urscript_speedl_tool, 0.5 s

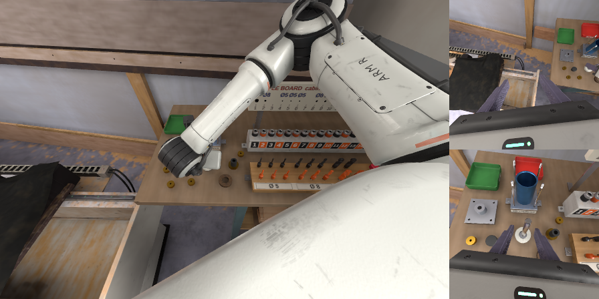R -65 432 320, 7 81 59, 99 0 -12, 56. L -447 164 125, -14 87 48, 96 -1 29, 85. Base. Head -26 50. Camera 489, 0 77 64, 100 0 0

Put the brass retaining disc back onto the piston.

speedl(in_tool([0.092, 0.000, -0.127, 0.00, 0.00, 0.00]), a=5) # right
rq_move(143) # right
speedl(in_tool([0.000, 0.000, 0.000, 0.00, 0.00, 0.00]), a=5) # left
rq_move(87) # left
set_base([0.000, 0.000, 0.000])
set_head([0.00, 0.00])
